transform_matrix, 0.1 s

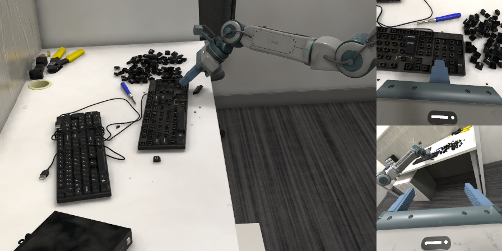R 548 -344 952, 43 85 -30, 76 -52 -39, 110. L 831 352 785, 60 41 -68, 56 -83 0, 0. Camera -179 1708 1519, 53 -71 -46, -82 -58 -4
right matrix: 0.492 0.756 0.432 0.548 0.056 -0.523 0.851 -0.344 0.869 -0.394 -0.300 0.952; gripper: 0.110
left matrix: 0.567 0.560 0.603 0.831 0.381 -0.828 0.411 0.352 0.730 -0.003 -0.684 0.785; gripper: 0.000

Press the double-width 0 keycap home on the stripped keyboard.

right matrix: 0.491 0.756 0.432 0.548 0.057 -0.523 0.850 -0.344 0.869 -0.393 -0.300 0.952
left matrix: 0.578 0.560 0.593 0.830 0.389 -0.828 0.404 0.352 0.717 -0.003 -0.697 0.775
